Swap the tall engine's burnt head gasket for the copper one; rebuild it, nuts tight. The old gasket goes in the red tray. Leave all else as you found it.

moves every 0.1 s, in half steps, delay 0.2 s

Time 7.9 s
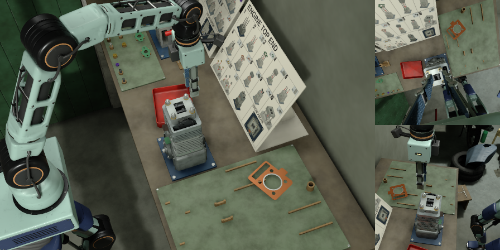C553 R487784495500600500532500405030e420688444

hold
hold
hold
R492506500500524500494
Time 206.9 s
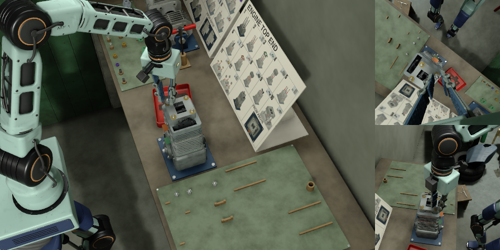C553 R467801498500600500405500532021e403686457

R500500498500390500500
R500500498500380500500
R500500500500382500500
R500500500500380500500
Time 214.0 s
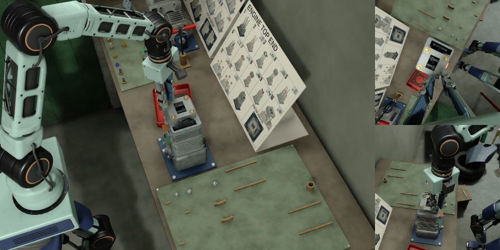C553 R467802498500600500470500404021e408685451

R502498500498378500500
R500500500498378500500
R500500500500382500500
R500500498500380500500
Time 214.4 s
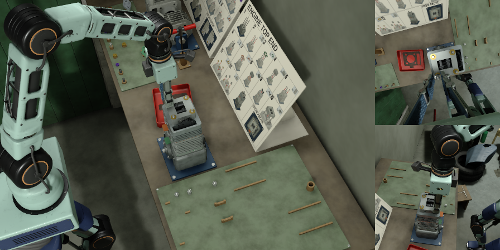C553 R467802498500600500556500417021e411685449

R500500498500380500500
R500500500500380500500
R500500500498380500500
R500500500498380500500
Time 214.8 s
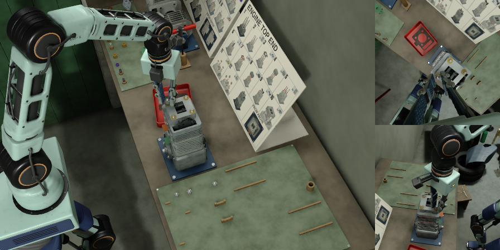C553 R467802498500600500600500492021e413685446

R500500500500380500500
R500500500500382500500
R500502500500382500500
R500502500498384500500
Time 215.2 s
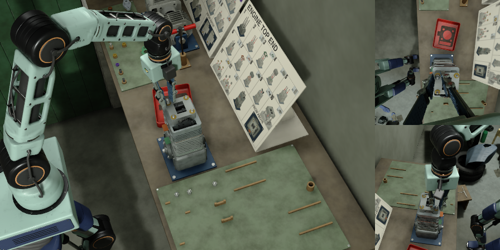C553 R467802498500600500568500574021e415685443

R500500500498396500500
R502498500500420500479
R502500500500454500500
R500500498500484500500
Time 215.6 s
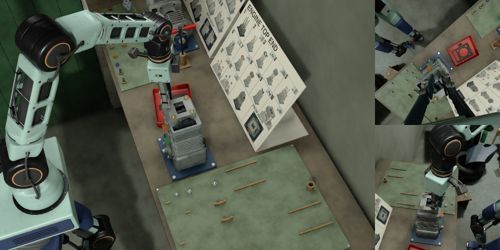C553 R467802498500600500494500600021e418686440

R498500500
hold
hold
hold
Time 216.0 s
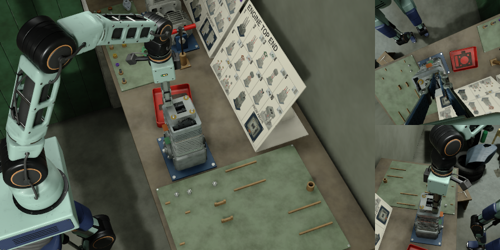C553 R467802498500600500480500598012e418686440

hold
R498500500500550500500
R498500500500600500500
R498500500500620500500
R498500500502622500500
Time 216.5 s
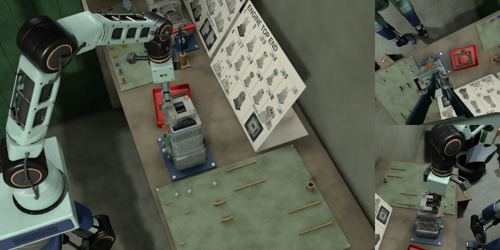C553 R467802498500600500505500600012e417686441

R498500502502620500500
R498500502502620500500
R498500502502622500500
R500500502502622500500
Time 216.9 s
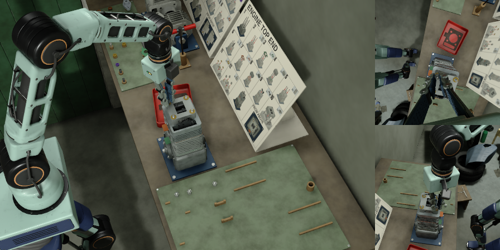C553 R467802498500600500581500558012e414685444

R500500502502622500500
R500500502502620500500
R500500502502620500500e484500517
R500500502500622500500
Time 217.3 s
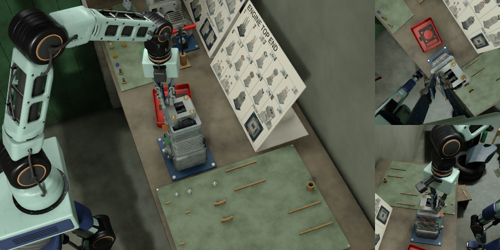C553 R467803498500600500596500472012e412685447

R500500502500620500500
R500500502502620500500
R500500502502620500500
R500500502500618500500
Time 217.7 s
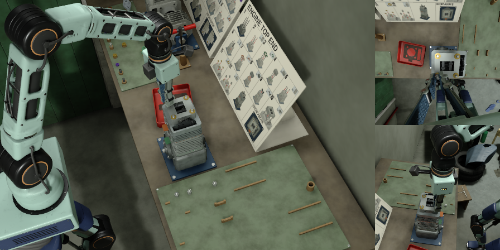C553 R467803498500600500538500407012e409685450

R500500502500620500500
R500500500500620500500
R500500500500622500500
R500500500500622500500
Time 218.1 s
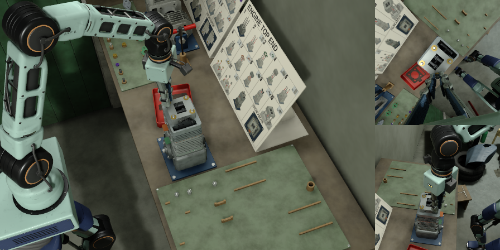C553 R467803498500600500452500412012e407686453

R500500500500618500500
R498500500500616500500
R498500500500602500500
R498500500500584500510
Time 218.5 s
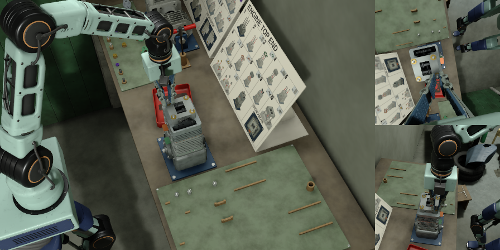C553 R467803498500600500401500483012e405686456

R498500500500546500509
R498500500500516500500
hold
hold
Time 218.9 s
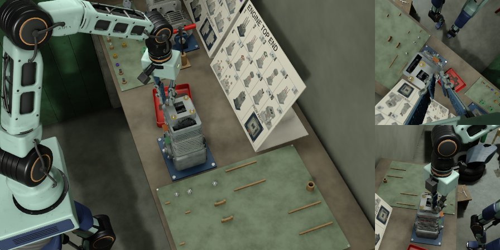C553 R467803498500600500405500532021e404686457

hold
R500500500500450500500
R500500500500400500500
R502500500500382500500
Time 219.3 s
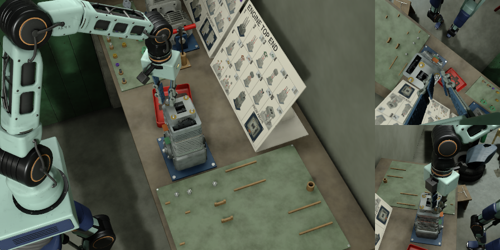C553 R467803498500600500402500519021e404686456

R500500500500380500500
R500500500500378500500
R500500498500380500500
R502500498500378500500
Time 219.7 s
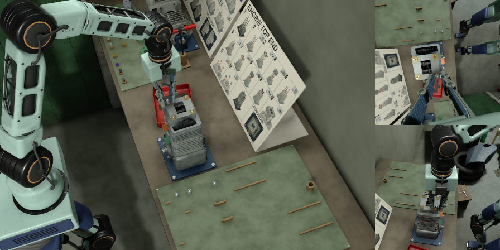C553 R467803498500600500423500436021e407686453

R500500500500380500500
R500500500500380500500
R500500500500380500500
R500500500500382500500
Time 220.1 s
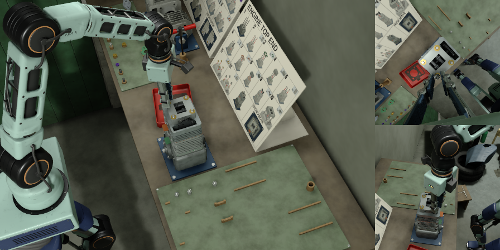C553 R467803498500600500504500400021e409685450

R500500500500382500500
R500500500500380500500
R500500500500380500500
R500500500498380500500
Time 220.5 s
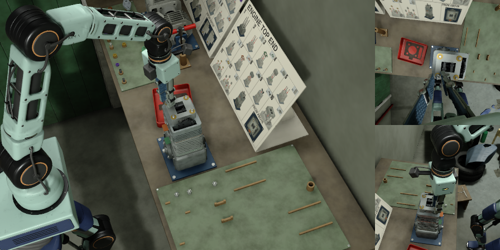C553 R467803498500600500580500440021e411685447

R500500500498380500500
R500500500500378500500
R500500498500378500500
R500500498498380500500e508500493
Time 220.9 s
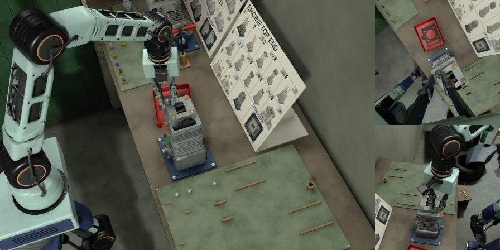C553 R467803498500600500597500526021e414685445

R500500500498378500500
R500500502500378500500
R502500500500382500500
R500500500500398500500
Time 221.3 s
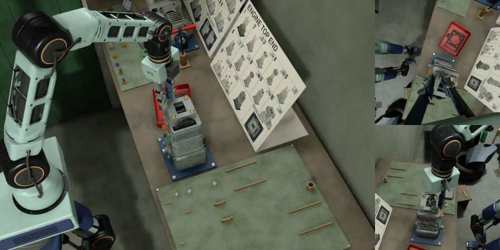C553 R467803498500600500540500592021e416686442

R500500500498418500479
R500500500500454500500
hold
hold
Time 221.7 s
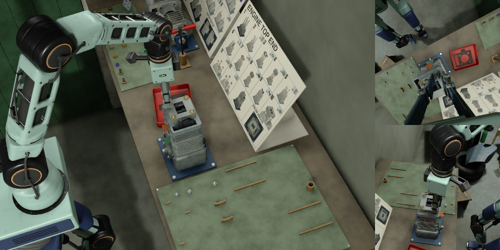C553 R467803498500600500481500598021e418686440

hold
hold
R500500500
hold
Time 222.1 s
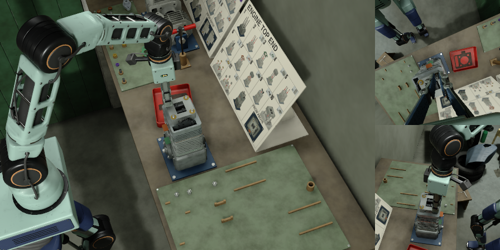C553 R467803498500600500481500598013e418686440

hold
hold
R500500500500550500500
R500500500500600500500
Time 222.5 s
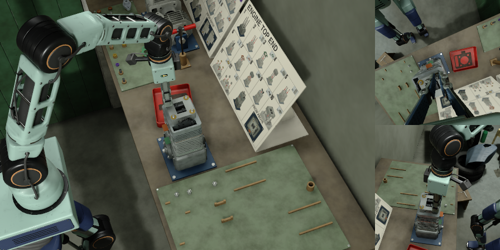C553 R467803498500600500481500598012e418686440

R500500500500618500500
R500500500500620500500
R500500500500620500500
R500500500500620500500
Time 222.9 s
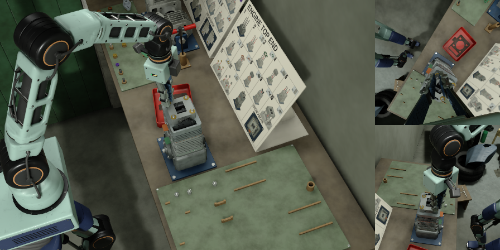C553 R467803498500600500558500581012e416686443

R500500500502620500500
R500500500502618500500
R500500502500618500500
R500500502500618500500
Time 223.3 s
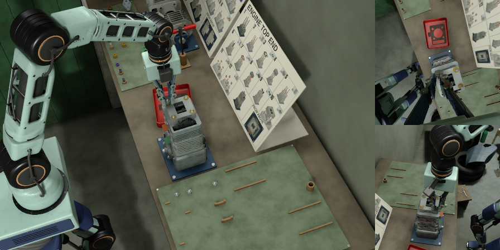C553 R467803498500600500600500505012e413685446

R500500502500620500500
R500500502500622500500
R500500502500620500500
R500500502502620500500
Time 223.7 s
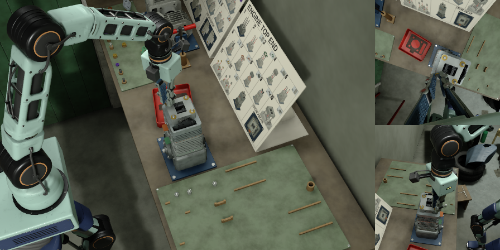C553 R467803498500600500566500425012e411685448

R500500502502620500500
R500500502500620500500
R500500502500620500500e482502517
R498500502500620500500
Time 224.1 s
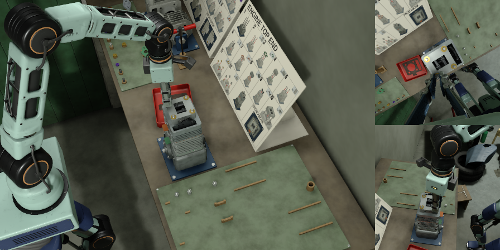C553 R467803498500600500483500401012e409685451

R498500502500620500500
R498500502500620500500
R498500502500620500500
R498500502500618500500
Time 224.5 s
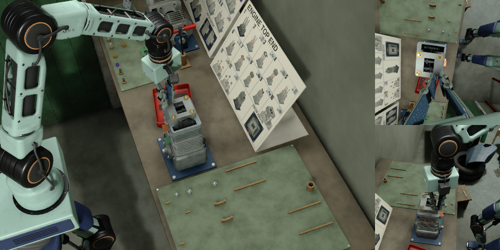C553 R467803498500600500412500452012e406686454

R498500502500600500500
R498500502500580500510
R498500502500548500509
hold
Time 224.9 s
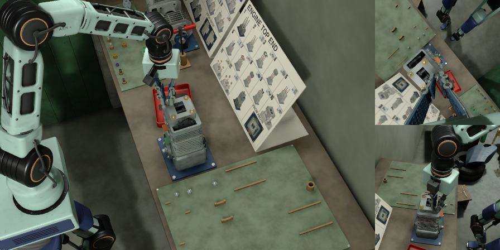C553 R467803498500600500403500526012e404686457

hold
hold
hold
hold
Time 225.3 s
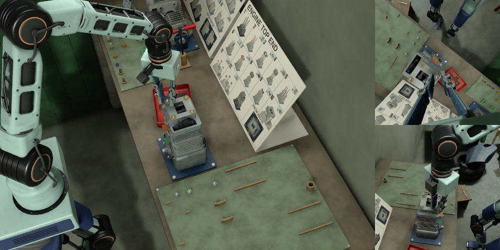C553 R467803498500600500405500533021e403686457

R500500498500450500500
R500500498500400500500
R500500500500380500500
R500500502500382500500
R500500502500380500500
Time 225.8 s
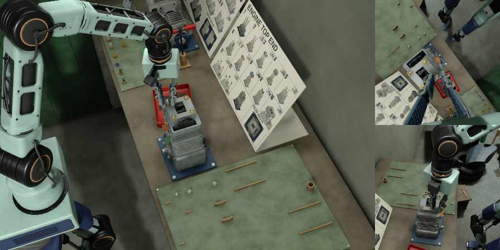C553 R467803498500600500401500486021e405686455

R502500500500378500500
R502500498500380500500
R500500500500382500500
R498500500500380500500
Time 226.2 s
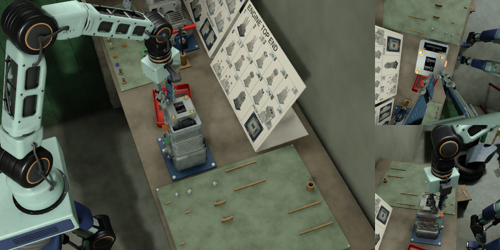C553 R467803498500600500449500414021e408686452

R500500500500382500500
R500500498500380500500
R500500500500378500500
R500500500500382500500
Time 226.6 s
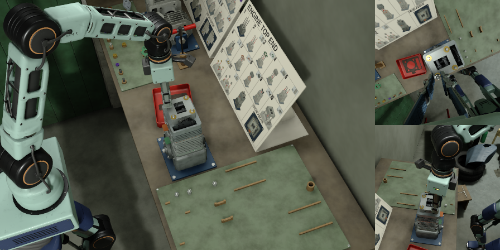C553 R467803498500600500536500407021e410685449

R500500500498380500500
R500500500498378500500
R500500500500380500500
R500500500500380500500
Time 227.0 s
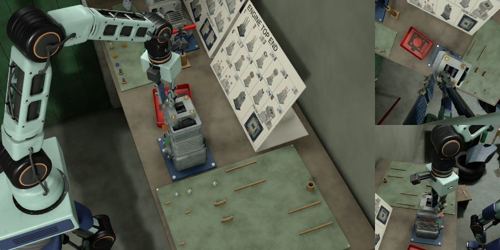C553 R467803498500600500595500470021e413685446

R500500500498382500500
R500500500498382500500
R502500498500378500500
R500500498500380500500
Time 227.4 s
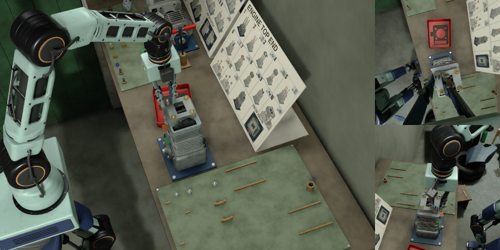C553 R467803498500600500583500556021e415686444

R500500500498384500500
R500500502498396500500
R502500500500418500479
R500500500500454500500
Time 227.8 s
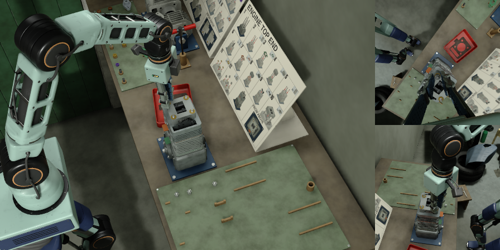C553 R467803498500600500509500600021e418686441

hold
hold
hold
hold
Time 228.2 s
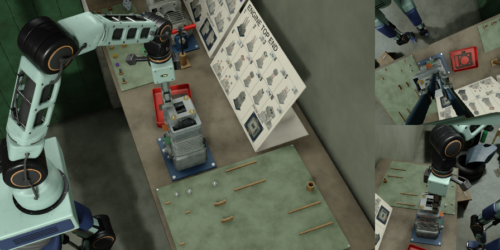C553 R467803498500600500480500598013e419686440

hold
hold
R500500500500548500500
R500500500502598500500
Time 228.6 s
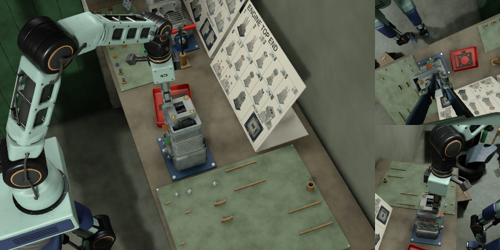C553 R467803498500600500481500598012e419686440

R500500500502618500500
R500500500502618500500
R500500500500618500500
R500500500500622500500e484498519
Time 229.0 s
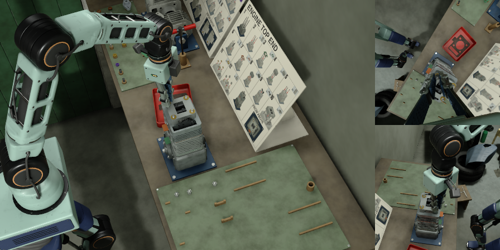C553 R467803498500600500556500583012e416686443

R500500500500620500500
R500500500500622500500
R500500500502622500500
R500500500502618500500
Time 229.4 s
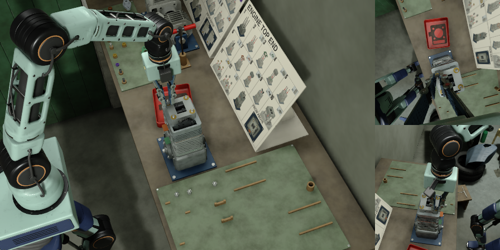C553 R467803498500600500600500506012e413686446

R500500502500620500500
R500500502500620500500
R500500502500620500500
R500500502500620500500
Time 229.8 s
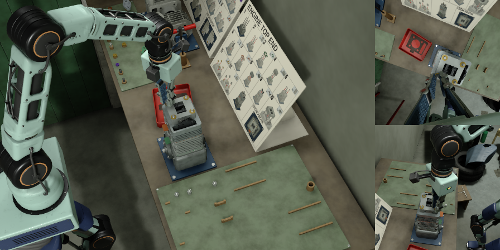C553 R467803498500600500567500426012e411685449

R500500502500618500500
R500500502500622500500
R498500502500620500500
R498500502500616500500
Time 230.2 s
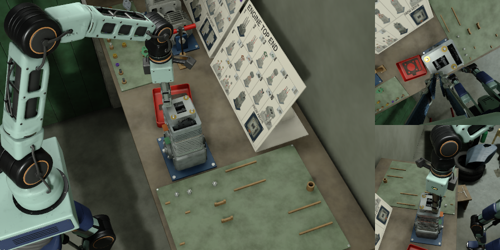C553 R467803498500600500484500401012e409686451

R498500502500594500500
R498500502500568500500
R498500502502534500500
hold
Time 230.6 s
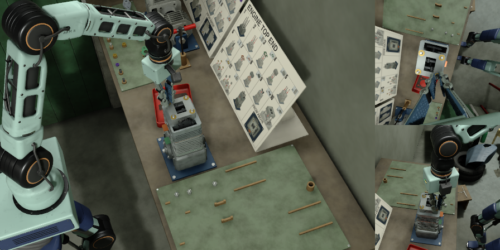C553 R467803498500600500425500434012e407686453

R500500500500504500500
hold
hold
R498500500500502500511
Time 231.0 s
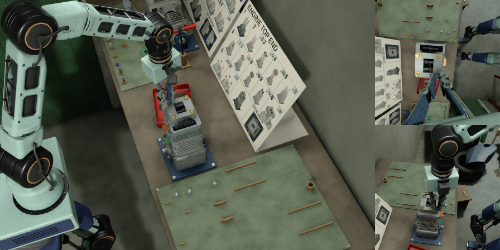C553 R467803498500600500422500438012e407686453

hold
hold
hold
hold
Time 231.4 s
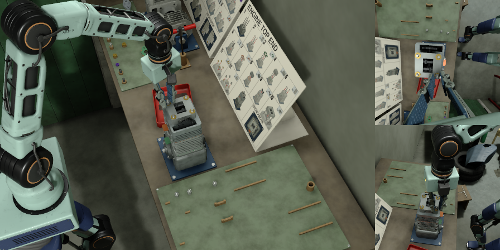C553 R467803498500600500421500438024e407686453

hold
R500500500500500500476
hold
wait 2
R500500500
